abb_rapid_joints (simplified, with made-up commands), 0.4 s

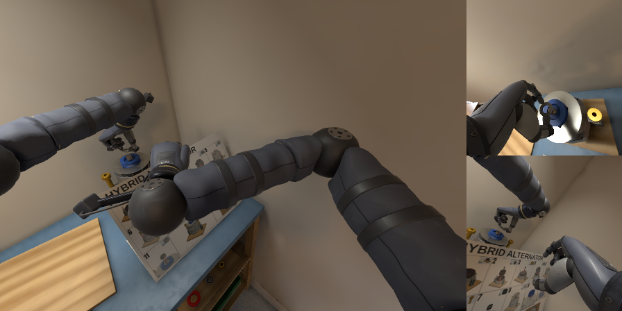R joints 93 3 -88 115 22 -105 94, 496 111 315, 57 7 -82, 81 9 57, 32, tips 15 14 124, 15 79 126, 6 44 74, -10 40 66, -21 39 59. L joints 100 25 -103 55 66 -94 100, 702 312 234, 0 -1 -100, -30 -95 0, 15, tips 17 -26 107, 17 -67 108, 6 -45 62, -10 -43 56, -22 -42 51. Torso joints 752. Base. Camera 136 -8 617, 79 -8 -60, -10 -99 0
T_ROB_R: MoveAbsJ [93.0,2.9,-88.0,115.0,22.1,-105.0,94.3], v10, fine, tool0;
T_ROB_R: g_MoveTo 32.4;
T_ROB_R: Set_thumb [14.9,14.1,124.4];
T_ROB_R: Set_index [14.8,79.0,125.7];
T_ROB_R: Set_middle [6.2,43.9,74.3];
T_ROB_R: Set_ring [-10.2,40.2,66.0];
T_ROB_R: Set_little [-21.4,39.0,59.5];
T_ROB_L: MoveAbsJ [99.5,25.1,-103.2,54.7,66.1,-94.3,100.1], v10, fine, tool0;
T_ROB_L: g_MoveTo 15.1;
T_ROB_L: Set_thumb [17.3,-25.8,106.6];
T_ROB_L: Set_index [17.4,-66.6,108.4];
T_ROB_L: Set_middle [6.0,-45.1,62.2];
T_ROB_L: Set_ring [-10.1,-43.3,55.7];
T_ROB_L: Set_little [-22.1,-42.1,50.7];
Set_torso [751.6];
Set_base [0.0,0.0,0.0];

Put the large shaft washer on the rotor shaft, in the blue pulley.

T_ROB_R: g_MoveTo 32.0;
T_ROB_R: Set_thumb [14.8,14.3,124.4];
T_ROB_R: Set_index [14.9,78.9,125.7];
T_ROB_R: Set_middle [6.3,43.9,74.3];
T_ROB_R: Set_ring [-9.7,40.0,66.5];
T_ROB_R: Set_little [-21.0,39.0,59.0];
T_ROB_L: MoveAbsJ [98.2,24.5,-105.4,56.4,62.6,-94.3,103.0], v50, fine, tool0;
T_ROB_L: g_MoveTo 0.0;
T_ROB_L: Set_thumb [17.3,-29.1,104.7];
T_ROB_L: Set_index [18.3,-61.3,106.5];
T_ROB_L: Set_middle [6.0,-44.4,63.0];
T_ROB_L: Set_ring [-10.2,-43.5,55.6];
T_ROB_L: Set_little [-21.7,-42.2,50.6];
